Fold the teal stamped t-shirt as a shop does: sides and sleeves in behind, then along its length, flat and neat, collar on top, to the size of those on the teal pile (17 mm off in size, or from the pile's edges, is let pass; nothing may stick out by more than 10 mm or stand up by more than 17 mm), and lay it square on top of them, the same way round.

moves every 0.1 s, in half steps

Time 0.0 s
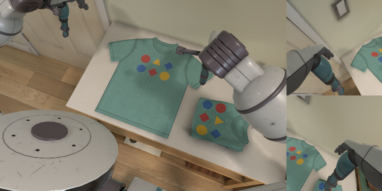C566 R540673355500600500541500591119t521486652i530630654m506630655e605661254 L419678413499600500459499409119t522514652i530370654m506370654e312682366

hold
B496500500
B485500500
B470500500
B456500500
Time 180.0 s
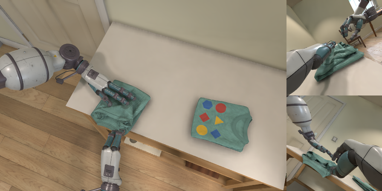C566 R456726304516556581511417555026t521534653i530581655m506581655e546721189 L446740356538590478423544545035t574372592i538323619m506311626e333655317

L466524495503500505500e464514495
L476526496501500504500e478516497
L484520498501500504500e494510501
L492514499
hold
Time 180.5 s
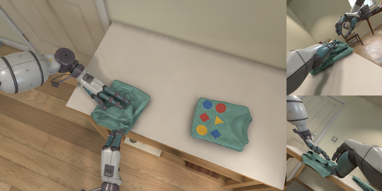C566 R456726305516556581511417555026t521534653i530581655m506581655e546721189 L440745355535591480421541546035t574372592i538323619m506311626e328658317

hold
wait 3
L500502500
L500506500500502500500
L500510500
L502512500
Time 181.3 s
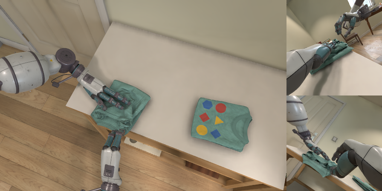C566 R456726305516556581511417555026t521534653i530581655m506581655e546721189 L440747355535591479422541547035t574372592i538323619m506311626e329659317

L502512498
L500512498
L500512500
L500512500
L500512500
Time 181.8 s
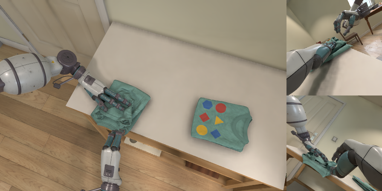C566 R456726305516556581511417555026t521534653i530581655m506581655e546721189 L440750355535591479422541547035t574372592i538323619m506311626e330661317

L500512500
L500510500
L500510500
L500508500
L500506500
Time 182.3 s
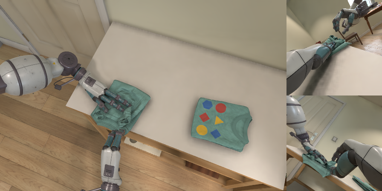C566 R456726305516556581511417555026t521534653i530581655m506581655e546721189 L440753355535591479422541547035t574372591i538323619m506311626e330663317

hold
Li500500501
hold
Li500501501
Li500501500
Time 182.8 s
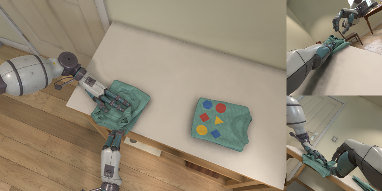C566 R456726305516556581511417555026t521534653i530581655m506581655e546721189 L440753355535591479422541547035t574372591i538322619m506311626e330663317

hold
Li500501500
Lt499500501m499500500
L498502498
L497502495i500500501
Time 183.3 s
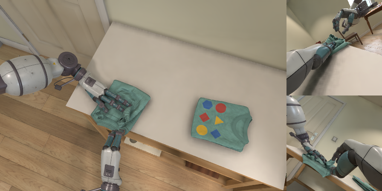C566 R456726305516556581511417555026t521534653i530581655m506581655e546721189 L440753355535591479422541547035t574372592i538323619m506310625e330663317

L495502493t500501500m500500501
L495502491
L495504491t498500500
L495502491m501501501
L495502491
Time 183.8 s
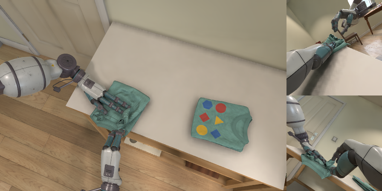C566 R456726305516556581511417555026t521534653i530581655m506581655e546721189 L438753353535591479422541547036t572372592i537323619m506310625e328662317

L495502491m501501501
L495502491
L495502493t501500500
hold
hold
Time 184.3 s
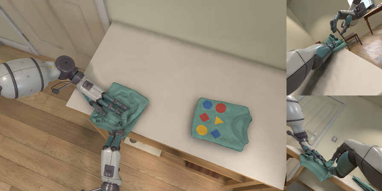C566 R456726304516556581511417555026t521534653i530581655m506581655e546721189 L437753351535591479422541546035t572372592i537323619m506310625e325662316

Lt501500500m501502501
hold
Lt501500500i501501501
hold
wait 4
Lm500500502
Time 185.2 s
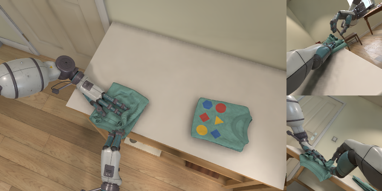C566 R456726305516556581511417555026t521534653i530581655m506581655e546721189 L437753351535591479422541547035t573372592i538323619m507311625e326662316

hold
hold
hold
Lm500501501
Lt499500500m500501500
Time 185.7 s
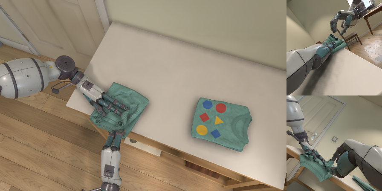C566 R456726305516556581511417555026t521534653i530581655m506581655e546721189 L437753351535591479422541547035t573372592i538323619m506311627e325662316

Lm500500499
Li500500501m500500499
Lm500500499
Lm500500498
Lm500500497
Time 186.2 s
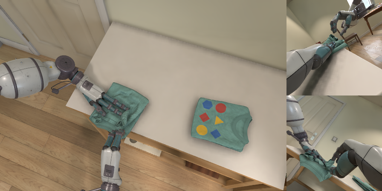C566 R456726304516556581511417555026t521534653i530581655m506581655e546721189 L437753351536591479422542547034t572372592i538322620m506312629e325662316

Li500501500
L500504500t501500500m500498493
Li500500499m500497494
Li500501499
Li500500499m500498500
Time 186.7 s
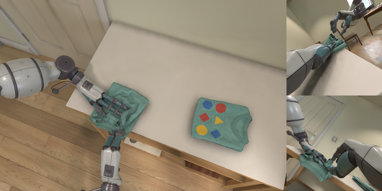C566 R456726304516556581511417555026t521534653i530581655m506581655e546721189 L437753351535591479422541547035t573372591i537324622m506309621e325662316

Li500500498m500498501
Li500500497m500500502
L500504500t499500501i501500496m500503505
Li501497493
Li501497494
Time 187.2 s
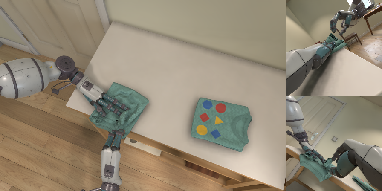C566 R456726305516556581511417555026t521534653i530581655m506581655e546721189 L437753351535591479422541547036t573372592i538322616m506309625e325662316

Lt501501500i500499498
Li500501502m500501501
Lt500501500i500502505
Lt500500501m500502501
Li499503505
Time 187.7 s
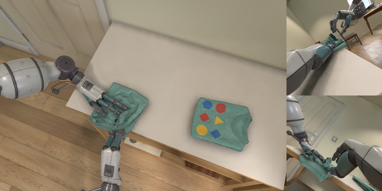C566 R456726305516556581511417555026t521534653i530581655m506581655e546721189 L437753351535591479422541547035t573372592i538323619m506310625e325662316

Li500501502
Lt499500500m501501501
hold
Lt499500499
Rt500499500i500501500m500501500 Lm500500501
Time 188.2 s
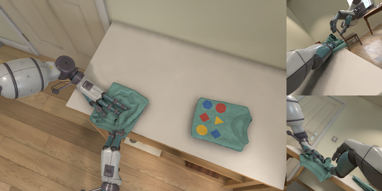C566 R456726305516556581511417555026t521534653i530581655m506581655e546721189 L437753351535591479422541547035t572372592i538323619m507311625e325662316

R500496502498500500500t500496500i500504500m500505500
R500492502494498501500t500492500i500508500m500508500 Lt501500500i499500500
R499486506490496502500 Lt500499500
R499480508486494502500t500496500 Lt500500501
R498476512479490503500 Li500500501
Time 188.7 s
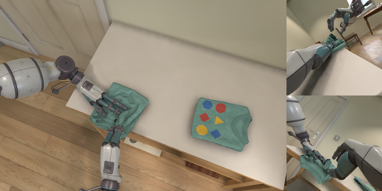C566 R455722306512563577509422562041t521527653i530589655m506589655e547717191 L437753351535591479422541547035t572372592i537322619m506310626e325662316

R500472516475488504500e521442523 Lt500501500m500501501
R499472520471488506500e520436529
R499478522469488505500e516436529 Li501500500
R498482524471488504500e514440528 Li500499499
R500486526471488502500e510442530 Lt498499500i500499498
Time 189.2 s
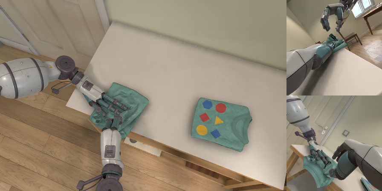C566 R455718311503581558503442581042t521527653i530589655m506589655e552701198 L437753351535591479422541547036t572372591i538321618m506311626e325662316

R501492533471488502500e505444531 Lt496498501
R501492535471486502500 Lt494498501i500501500
R501494531471486502500 Lt496499501i500503502
R502494527473488502500
R501498518480492501500 Li500502502
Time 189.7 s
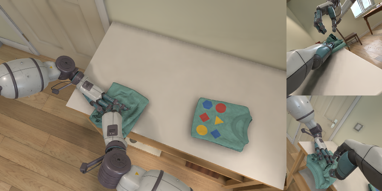C566 R455717318498593536494464593042t521527653i530589655m506589655e552688206 L437753351535591479422541547033t568371592i537323619m506310626e325662316

R500506512486496500500 Lt498500500i500501502
R499518508490498500500
R501526506492498499500e497494510 Lt500501500i501501502
R501528504494498499500e499498504 Lt501500500
R500524502494498499500 Lt499499500
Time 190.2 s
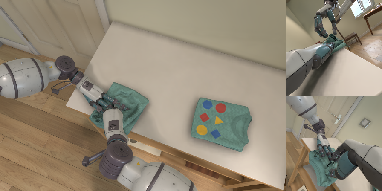C566 R455723320498596527491472596042t521527653i530589655m506589655e551685210 L437753351535591479422541547034t568371592i538323620m506310626e325662316

R500518502 Lt500499500
R500512502498500500500
R500508500 Lt498500500
Lt500501500
hold
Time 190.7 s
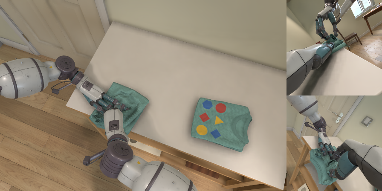C566 R455725320498597526491474596042t521527653i530589655m506589655e551686210 L437753351535591479422541547033t567371591i538323620m506310626e325662316

hold
Lt498499500i500500501
hold
Rt500504500i500496500m500496500 Li500501500
Rt500506500i500494500m500494500 Lt500500501i500499499
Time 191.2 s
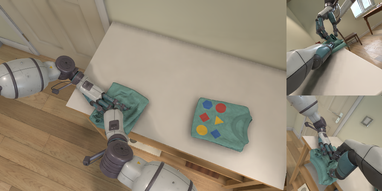C566 R455725320498597526491474596038t521528653i530587655m506587655e551686210 L437753351535591479422541547033t566370591i538323621m506310626e325662316

Ri500494500 Li500498497
Rt500504500i500494500m500494500 Li500498497
Rt500504500i500494500m500494500 Lt499500500i500498497
Ri500494499m500494499 Lt499500500i500498496
Rt500504500i500494499m500494499 Li500498496
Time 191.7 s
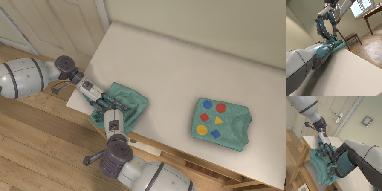C566 R455725320498597526491474596022t521535653i530578654m506578655e551686210 L437753351535591479422541547033t566370592i537322620m506311626e325662316

Rt500504500i500494500m500494500 Lt502501500i500498495
Rt500504500 Lt501501500i500498494m501500501
Rt500504500i500496500m500495500 Lt501500500i501497493
Rt500505500i500494500m500494500 Lt499500500i501497492
Rt500505500m500494500 Li501500500m500500499
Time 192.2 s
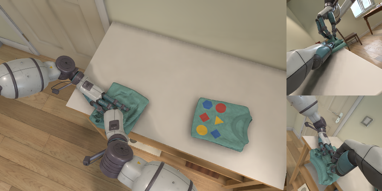C566 R455725320498597526491474596009t522541653i530570655m506570655e551686210 L437753351535591479422541547036t567371592i538319612m507310626e325662316

Rt500505500i500495500m500495500 Lt497499500i500500502m500499498
Rt500505500i500494500m500494500 Lt499500500
Rt500505500i500494500m500494500 Li499503505
Rt500506500i500493499m500494499
Rt500507499 Lm500498496
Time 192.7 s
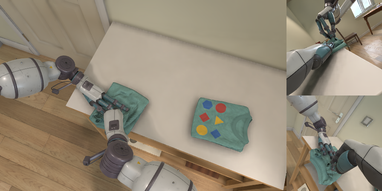C566 R455725320498597526491474596000t521545654i530564655m506563655e551686210 L437753351535591479422541547034t566370591i538322618m507311627e325662316

Rt500508499 Lt499499500i500501502m500498496
Rt501512496i499491497m501495498 Lm500498495
Rt502525491i499483493m501491496 Lt500499500i500501502m500497494
Rt504536484i498475489m501488494 Lm500496492
Rm501488493 Lt502501500m500499497
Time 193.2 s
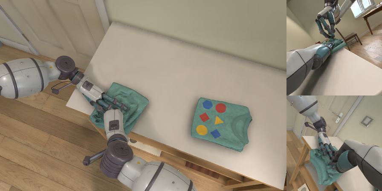C566 R455725320498597526491474596000t520550653i531558653m505561655e551686210 L437753351535591479422541547035t567370591i538322619m507307620e325662316

Li500500499m500502504
R500502500 Lt502501500i500499498m500502504
Lm500503505
R500502498i498480490 Li500499497
R500502498 Lt500500501i500499497
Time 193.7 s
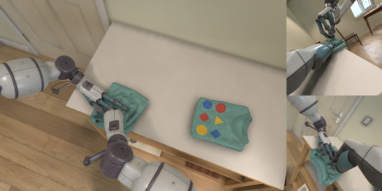C566 R455725319498597526491474596000t520550653i530559654m505561655e551687210 L437753351535591479422541547034t568371591i538323620m507310625e325662316

Lt499500501i500499496
R500502500 Lt497499501
Lt499500500i500497494m500501501
R500502500 Li500499497
R500502498 Li500502502m500501502
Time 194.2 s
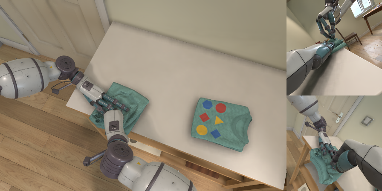C566 R455726319498597526491474596000t520550653i530559654m505561655e551687210 L437753351535591479422541547034t567370592i538321615m507310625e325662316

Lt501501500i500503504
Li500503505
R500502500 Li500503505
Li500501503m499501501
Lt498499500i500500501
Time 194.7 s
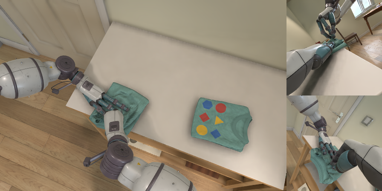C566 R455726319498597526491474596000t520550653i530559654m505561655e551687210 L437753351535591479422541547034t568371592i538323620m506310626e325662316

hold
hold
Lt497499500
Lm500501501
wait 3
Li499500500
hold
R501502496504498501500
R503502492510496501500 Lt499500501
R506504489516496502500
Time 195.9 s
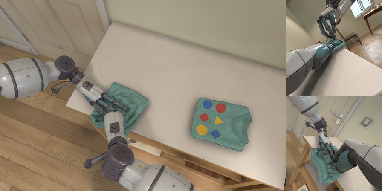C566 R455726318497596529490471595000t520550653i530559654m505561655e552688207 L437753351535591479422541547033t565370592i537322619m506310626e325662316

R506504487522494503500 Li501500500
R506508485526494504500 Lt500501500
R508508485528492504500 Lt501500500
R507510483530492504500 Lt503501500
R507510483529492506500 Lt502500500i500501501
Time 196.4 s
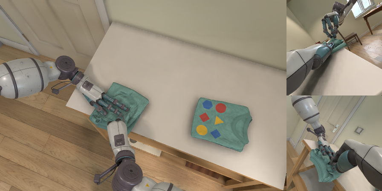C566 R456727315491586550485449585000t520550653i530559654m505561655e555698193 L437753351535591479422541547033t567370592i538322619m506310626e325662316

R508512485531492507500e502548432 Lt500500499
R508512485533492507500
R508514485533490507500 Lt500501500
R508516487531490507500 Lt501501500
R506516489531492509500 Lt500500501
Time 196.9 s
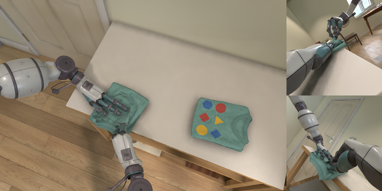C566 R458729312481568571483427566000t520550653i530559654m505561655e554713174 L437753351535591479422541547034t567371591i538323619m506310626e325662316

R506514489527492508500
R503512492518494505500
R503508496512498502500
Lt498500500
Lt499500500m500501500
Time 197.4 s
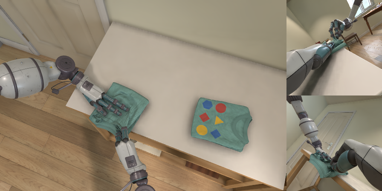C566 R458731310475556579483417553000t520550653i530559654m505561655e547727164 L437753351535591479422541547033t567370592i538323619m506310626e325662316

Lt499500500
Lt498499500
Lm500501501
L500498500
L500488500t499500500
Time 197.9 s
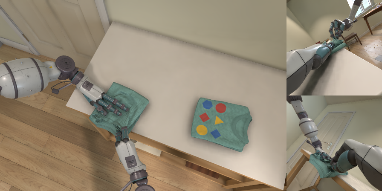C566 R458731310475556579483417553000t520550653i530559654m505561655e547727164 L437753351535591479422541547032t565370592i538323619m507311625e325662316

L498478502t501500500
L495466503t505501500m500500501
L491462503t507502500m500499500
L487462506
L480464511
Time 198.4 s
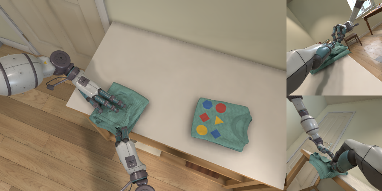C566 R458731310475556579484417553000t520550653i530559654m505561655e547727164 L435744352535591479422541547034t572372592i538323620m507310626e322657315

L472466514
L469472516
L474480512
L483490508
L491496505
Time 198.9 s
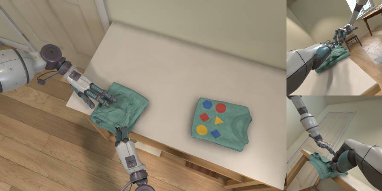C566 R458731310475556579483417553000t520550653i530559654m505561655e547727164 L428738355535591479422541547035t572372592i538323620m507310626e317654314

hold
hold
hold
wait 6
L496496497500496498500
L491494495499492496500
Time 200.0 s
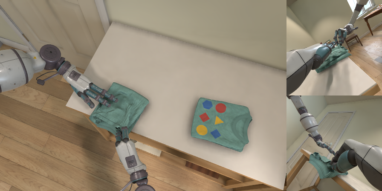C566 R458731310475556579484417553000t520550653i530559654m505561655e547727164 L428738355536591480421541545035t572372592i538323620m507310626e316654314

L483490489497488493500e458494486
L478486485497484491500
L473480478496478487500
L468480473494474485500
L466480469494472483500
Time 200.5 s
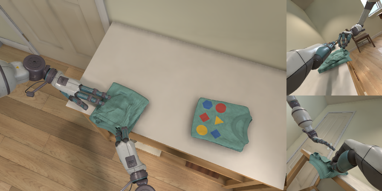C566 R458731310475556579483417553000t520550653i530559654m505561655e547727164 L422733349549586485419551528034t572372592i538323620m507310626e299654307

L469482467494470483500
L471486465494470483500
L475488464495470481500
L478492460497470479500
L478496458499470480500
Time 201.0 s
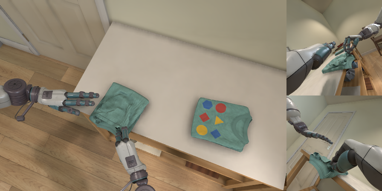C566 R458731310475556579483417553000t520550653i530559654m505561655e547727164 L416729340565576499424565503034t572372592i538323620m507310626e275662292

L480498457501468480500e429546437
L482498457503468480500e440544440
L488500462505474482500e455540451
L491502466504478484500e467534461
L495502469504480486500e473530466
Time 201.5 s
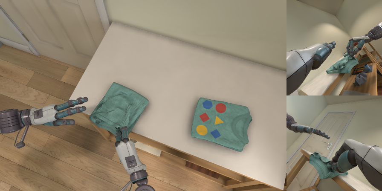C566 R458731310475556579483417553000t520550653i530559654m505561655e547727164 L412729330573566518436575486034t572372592i538323620m507310626e260673278

L495502467504480486500e476530468
L497500465502480484500
L497502467502478486500
L497502469504478488500
L498502471504480488500
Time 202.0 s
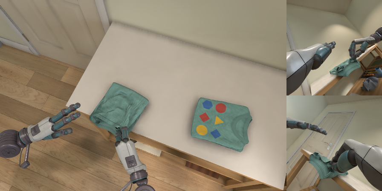C566 R458731310475556579483417553000t520550653i530559654m505561655e547727164 L412729321575556534449583477034t572372592i538323620m507310626e256679271

L501502480503486492500
L502504486503492496500
L501502494500496498500
hold
hold
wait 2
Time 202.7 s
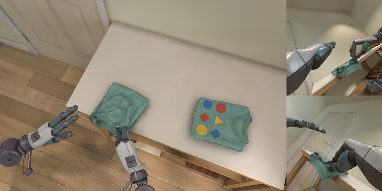C566 R458731310475556579483417553000t520550653i530559654m505561655e547727164 L412729319575554539452584475034t572372592i538323620m507310626e256680270

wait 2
Lt505503502i499502503m500501501
Lt523524515i497513514m500510509
Lt526559537i495528524m499524519
Lt499593555i494539528m499541524
Lt446611549i495528518m499546519
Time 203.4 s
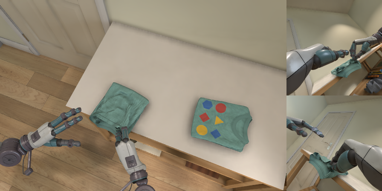C566 R458731310475556579483417553000t520550653i530559654m505561655e547727164 L412729319575554539452584475071t592441637i532355647m506343648e256680270

Lt431588527i497518509m500534510
Lt445548507i499511504m500518503
Lt476524496m500507501
Lt492510497
Lt493506498i500501501
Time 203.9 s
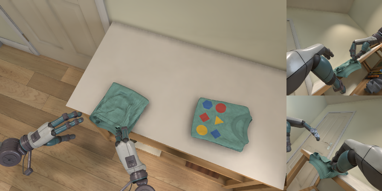C566 R458731310475556579483417553000t520550653i530559654m505561655e547727164 L412729319575554539452584475119t527513652i530370653m506369655e256680270

hold
hold
hold
hold
Le501508496
Le497514491
